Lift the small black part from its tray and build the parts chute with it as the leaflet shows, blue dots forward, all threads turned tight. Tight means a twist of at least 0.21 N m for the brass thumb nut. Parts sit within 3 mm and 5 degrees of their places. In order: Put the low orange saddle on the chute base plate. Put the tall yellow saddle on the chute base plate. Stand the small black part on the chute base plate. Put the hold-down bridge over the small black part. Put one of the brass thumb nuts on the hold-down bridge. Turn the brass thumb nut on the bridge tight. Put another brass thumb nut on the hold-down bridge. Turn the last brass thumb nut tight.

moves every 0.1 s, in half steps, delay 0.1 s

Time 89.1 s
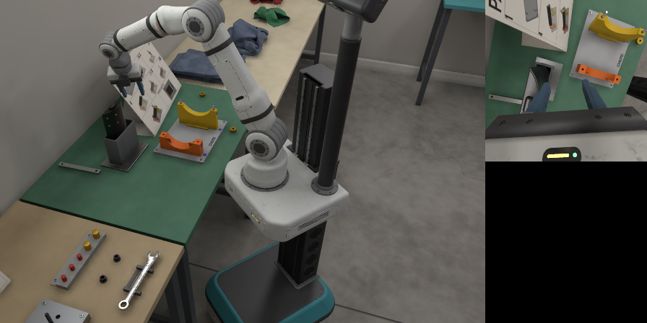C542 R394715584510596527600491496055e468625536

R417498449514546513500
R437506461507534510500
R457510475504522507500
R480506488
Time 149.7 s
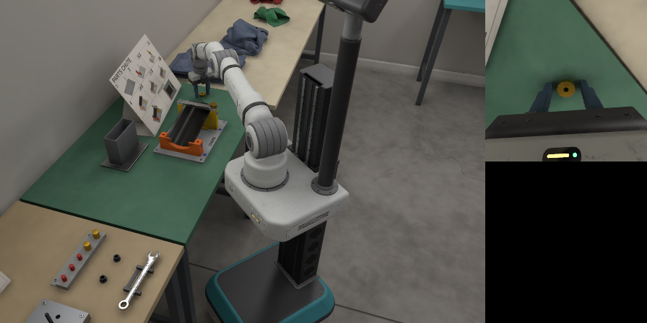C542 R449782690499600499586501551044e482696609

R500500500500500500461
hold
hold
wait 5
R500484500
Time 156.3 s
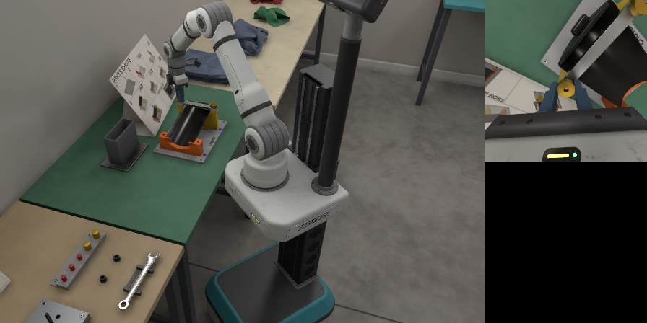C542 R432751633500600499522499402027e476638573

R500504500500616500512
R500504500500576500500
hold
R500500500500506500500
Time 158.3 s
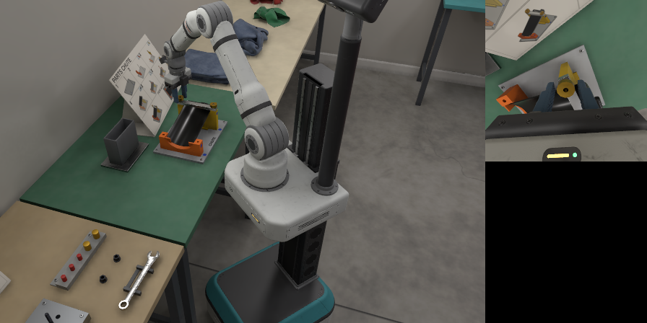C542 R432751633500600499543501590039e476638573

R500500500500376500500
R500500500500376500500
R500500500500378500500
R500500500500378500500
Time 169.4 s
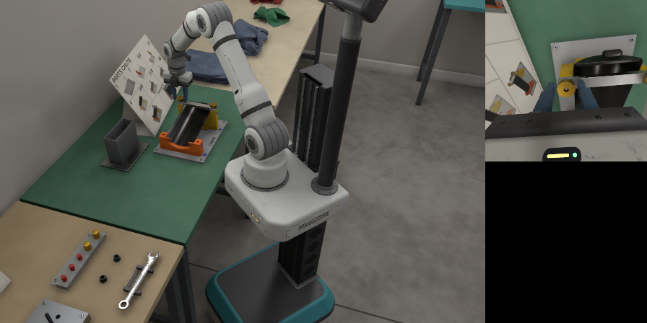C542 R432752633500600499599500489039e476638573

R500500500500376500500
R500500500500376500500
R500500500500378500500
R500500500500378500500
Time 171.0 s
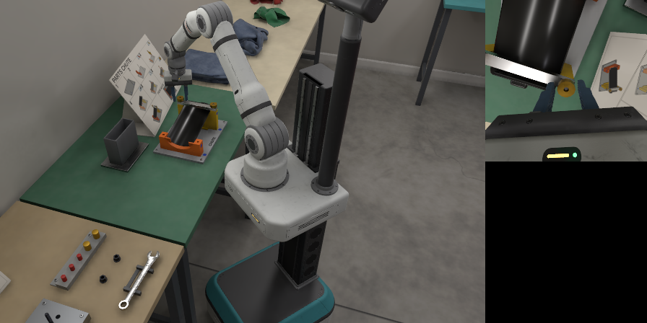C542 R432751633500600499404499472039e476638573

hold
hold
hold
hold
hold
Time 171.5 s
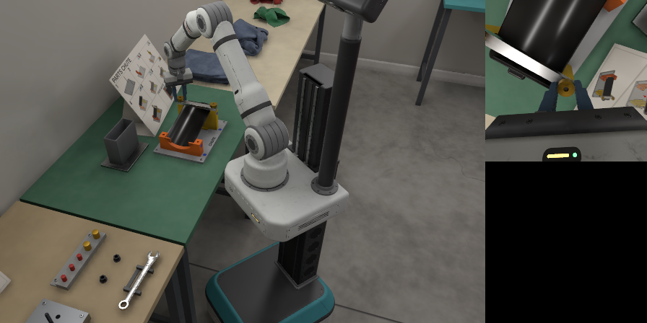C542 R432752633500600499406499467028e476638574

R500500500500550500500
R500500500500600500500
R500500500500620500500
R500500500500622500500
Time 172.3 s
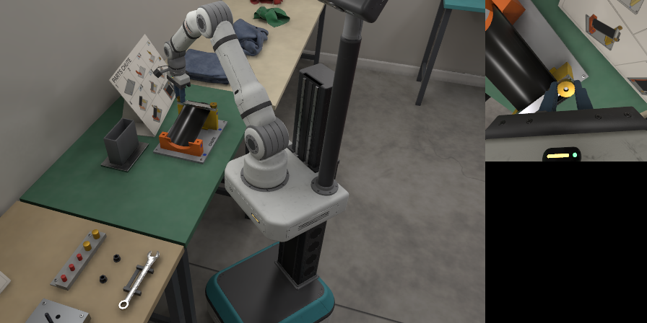C542 R432752633500600500448500585027e476638573

R500500500500624500500
R500500500500624500500
R500500500500622500500
R500500500500622500500
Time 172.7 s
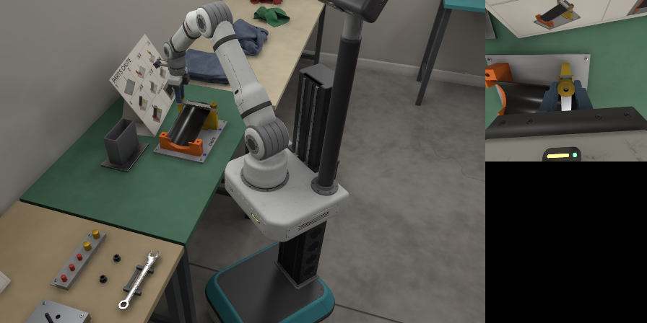C542 R432752633500600500544500590027e476638573

R500500500500624500500
R500500500500624500500
R500500500500624500500
R500500500500624500500
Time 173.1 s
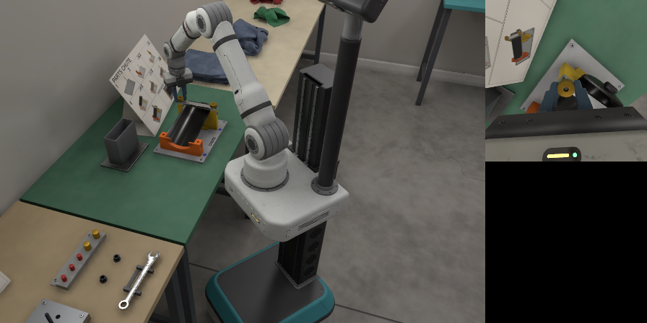C542 R432752633500600499595500532027e476638573

R500500500500622500500
R500500500500622500500
R500500500500624500500
R500500500500624500500
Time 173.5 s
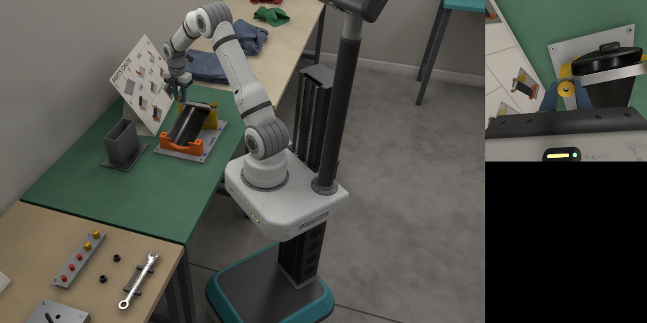C542 R432752633500600499584499446027e476639574

R500500500500622500500
R500500500500622500500
R500500500500624500500
R500500500500616500512
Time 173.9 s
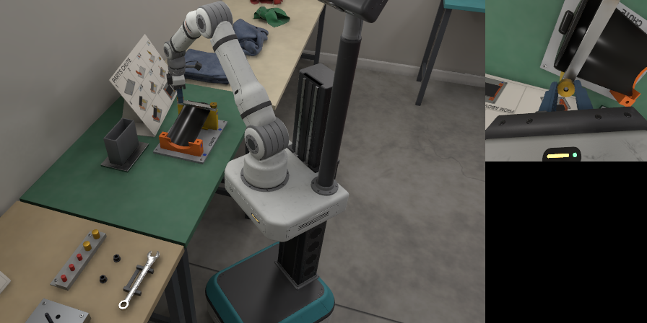C542 R432752633500600499510499401027e476639574

R500500500500574500500
R500500500500528500500
hold
hold
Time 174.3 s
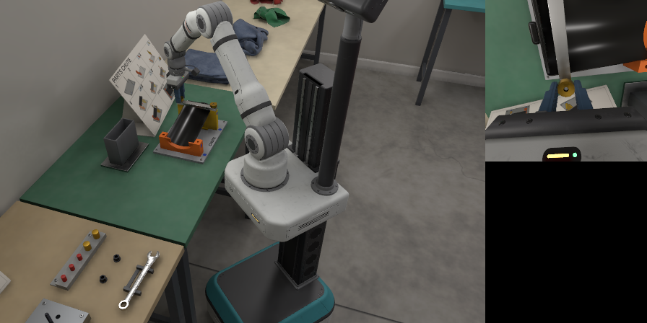C542 R432752633500600499466499406027e476639574

hold
hold
hold
R500500500500492500500
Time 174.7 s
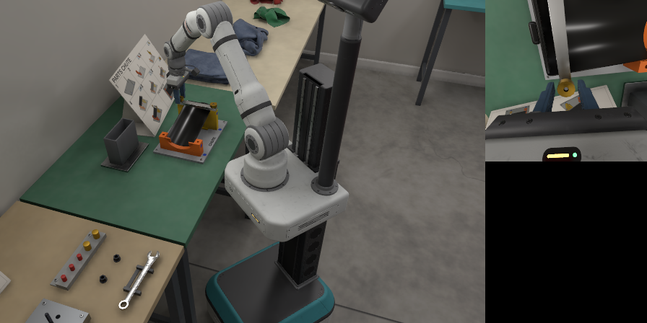C542 R432752633500600499467499406039e476639574

R500500500500450500500
R500500500500404500500
R500500500500382500500
R500500500500378500500
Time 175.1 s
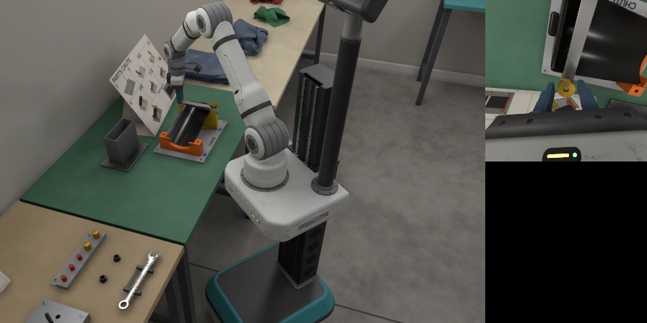C542 R432752633500600499523499403039e476639574

R500498500500378500500
R500498500500378500500
R500500500500378500500
R500500500500376500500
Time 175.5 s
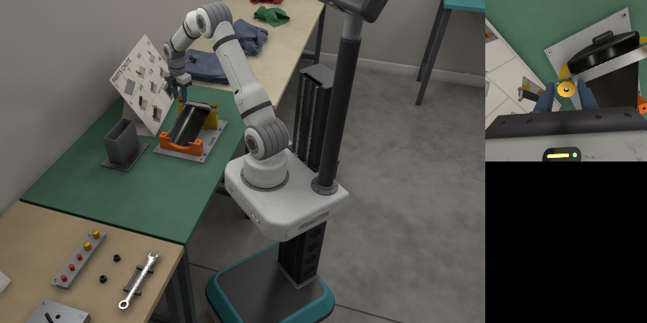C542 R432752633500600499590500457039e476639574

R500500500500376500500
R500500500500378500500
R500500500500378500500
R500500500500378500500
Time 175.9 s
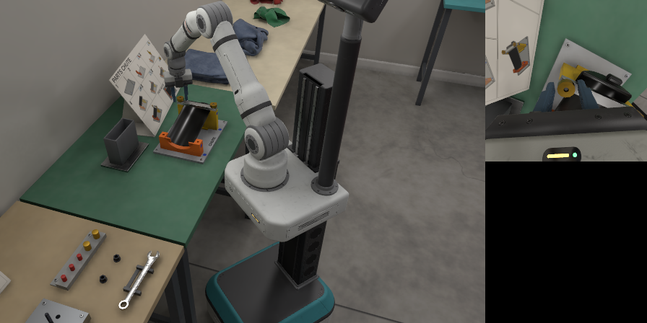C542 R432752633500600500590500544039e476639574

R500500500500378500500
R500500500500378500500
R500500500500376500500
R500498500500376500500
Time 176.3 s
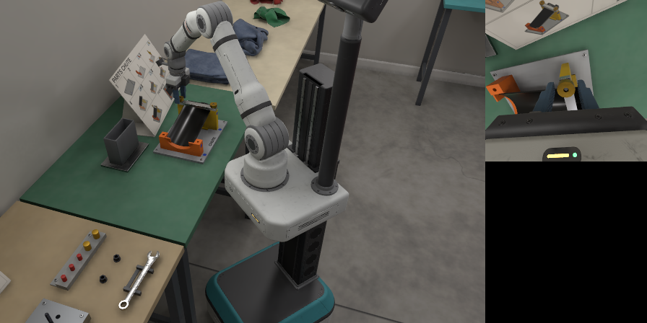C542 R432752633500600499522501598039e476639574

R500498500500378500500
R500500500500378500500
R500500500500378500500
R500500500500378500500
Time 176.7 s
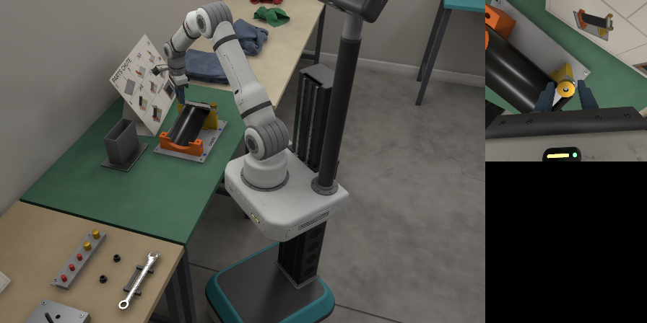C542 R432752633500600499438501578039e476639574

R500500500500376500500
R500500500500376500500
R500500500501378502500
R500500500501386502461
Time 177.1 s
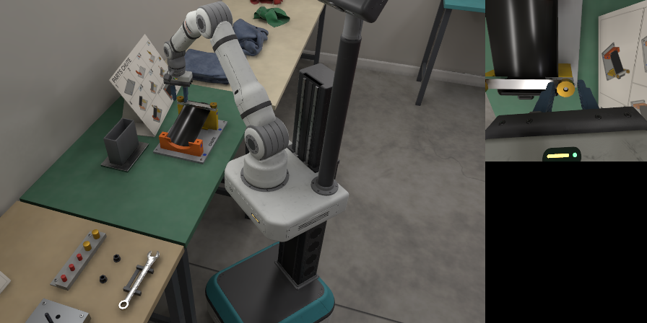C542 R432752633500600499400500500039e476639574

R502498499500428500500
R500498500500472500500
hold
R500500500
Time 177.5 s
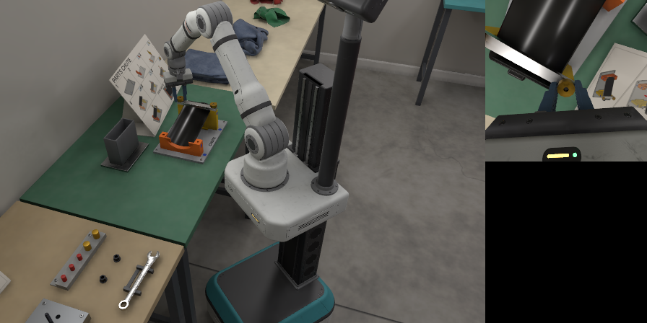C542 R432752633500600499405499468028e476639574

hold
hold
hold
R500500500500546500500
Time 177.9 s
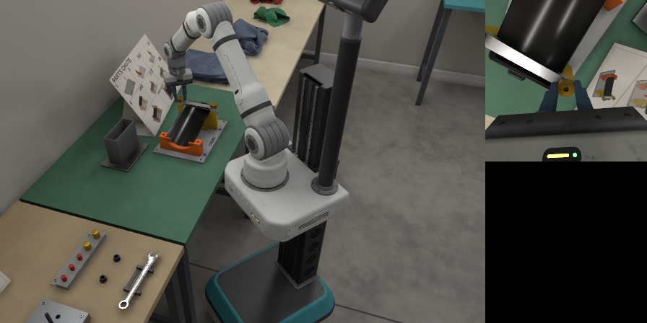C542 R432752633500600499405499468027e476639574

R500500500500592500500
R500500500500612500500
R500500500500614500500
R500500500500614500500
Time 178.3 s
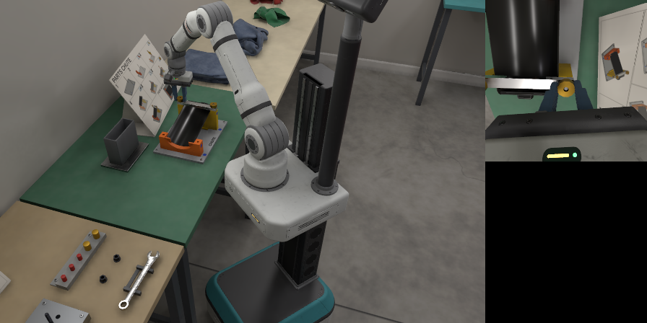C542 R432752633500600499405500530027e476639574

R500500500500614500500
R500500500500614500500
R500500500500614500500
R500500500500612500500
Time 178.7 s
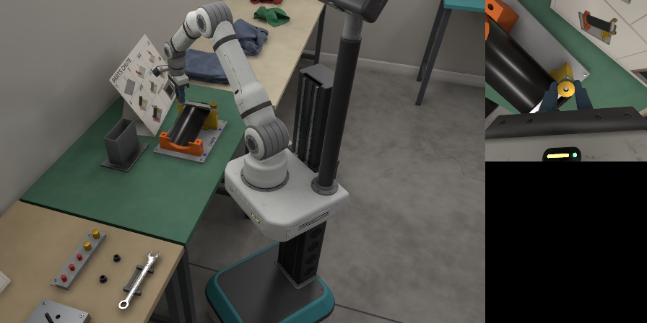C542 R432752633500600500468500595027e476638574

R500500500500612500500
R500500500500614500500
R500500500500614500500
R500500500500614500500
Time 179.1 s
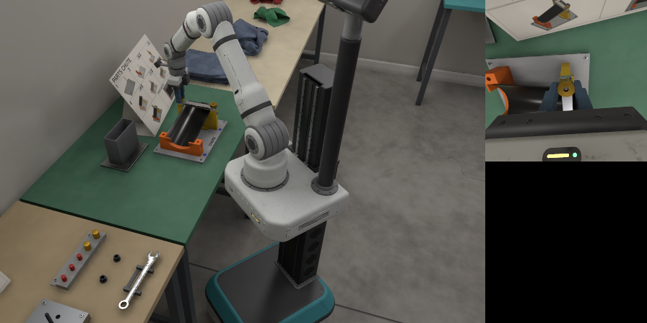C542 R432752633500600500548500588027e476638573

R500500500498614501500
R500500500498614501500
R500500500500614500500
R500500500500614500500
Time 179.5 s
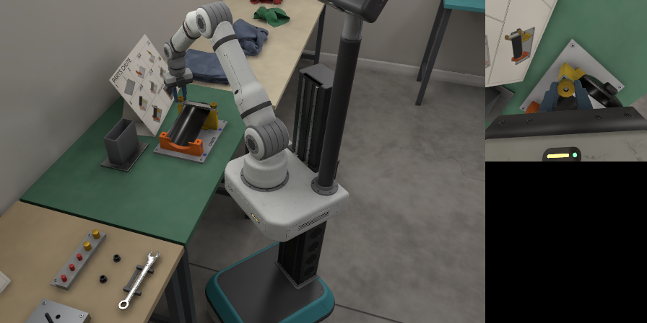C542 R432752633500600500597500524027e476639573

R500500500500614500500
R501500502500614500500
R501500502500614500500
R501500502500612500500
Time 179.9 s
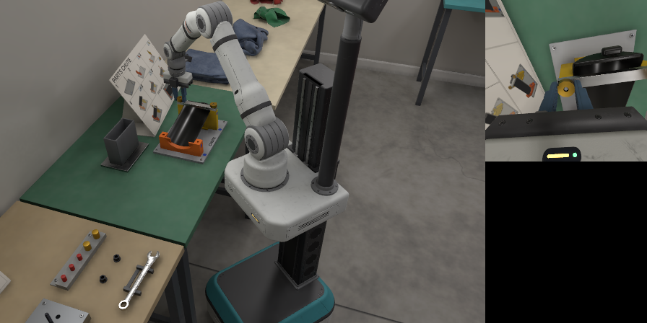C542 R432752633500600499583500445027e476639574

R501500502500614500500
R500500500500616500500
R500500500500608500500
R500500500500570500500
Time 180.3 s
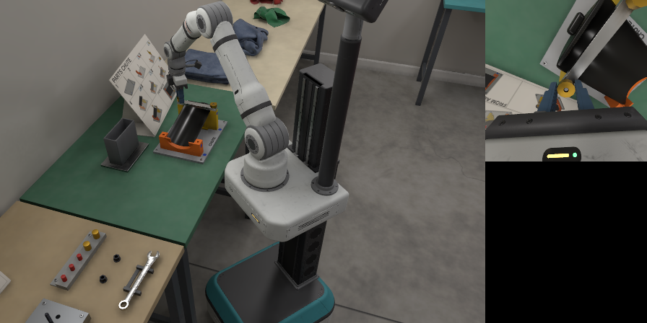C542 R432752633500600499527499404030e476639574

R500500500500528500500
hold
hold
R500500500500500500513
hold
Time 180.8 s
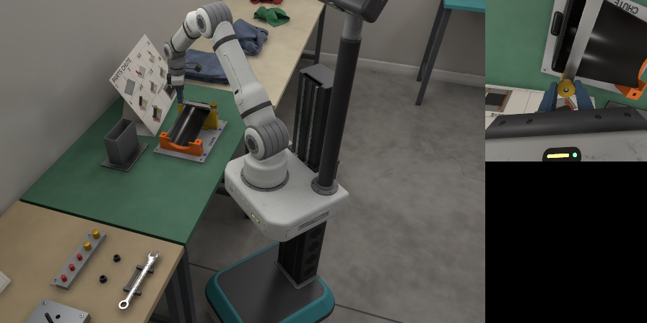C542 R432752633500600499506499400029e476639574

hold
hold
hold
hold
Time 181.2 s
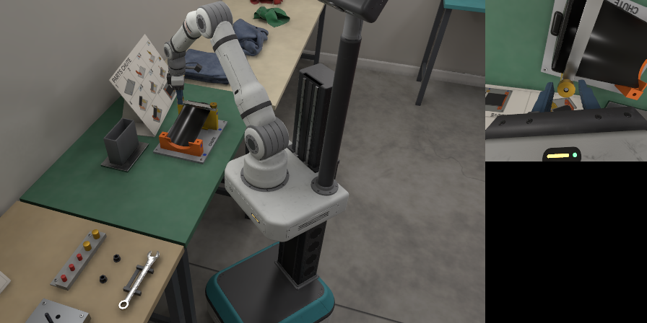C542 R432752633500600499506499400042e476639574

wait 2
R500482500
R500460500500500500540
R500432500500500500540
R500412500500500500540
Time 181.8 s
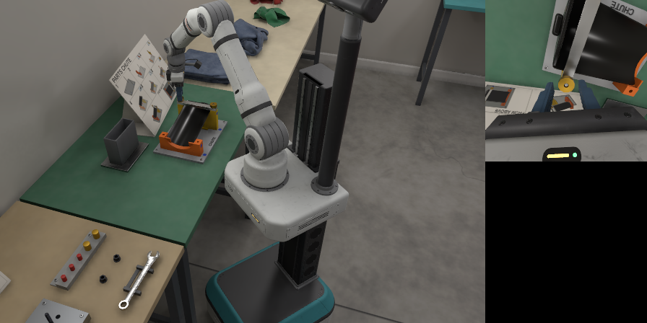C542 R432744633500600499506499400043e478636571

R498402501500500500540
R500404500500500500540
R500426500500500500540
R500450500500500500540
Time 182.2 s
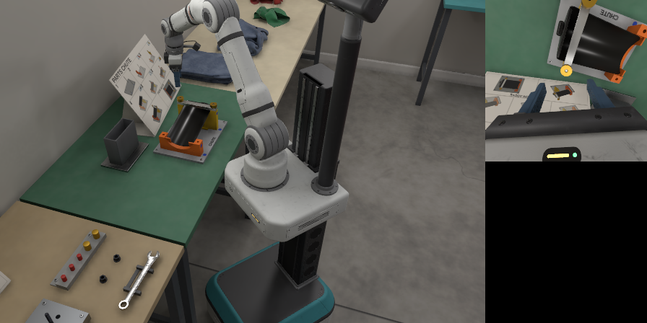C542 R432725633499600500506500400080e482630565

R500476500
hold
hold
hold
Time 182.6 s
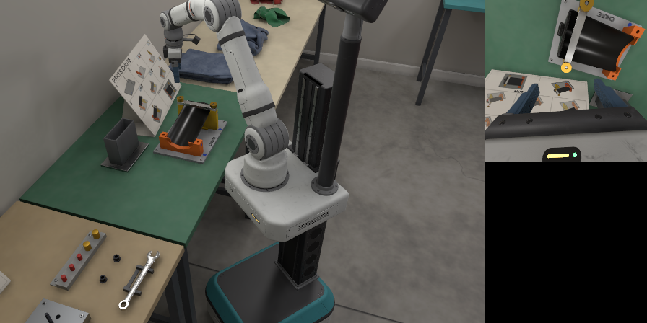C542 R432722633500600499506499400104e483629564

hold
hold
R500498500
hold
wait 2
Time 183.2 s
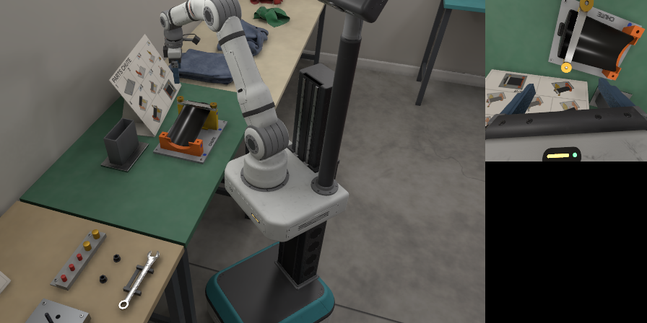C542 R432722633500600499506499400110e483629564

hold
hold
hold
hold
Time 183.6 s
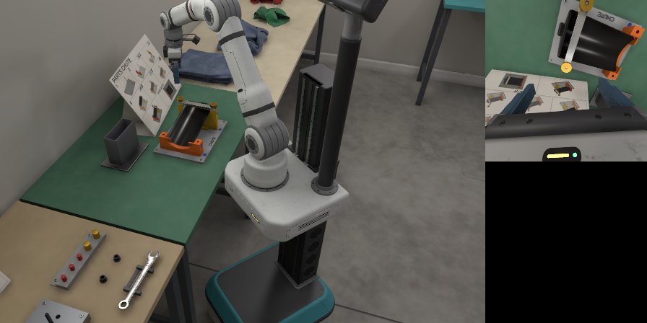C542 R432722633500600499506499400110e483629564

hold
hold
hold
hold
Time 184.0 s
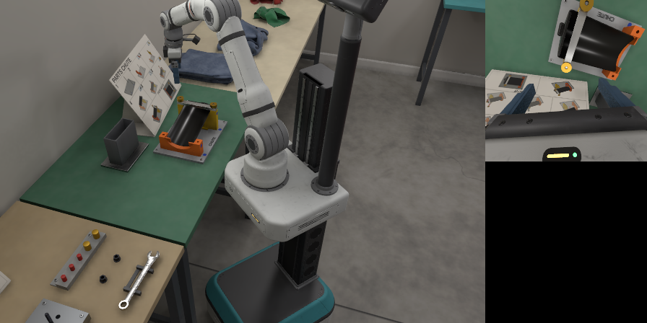C542 R432722633500600499506499400110e483629564

done
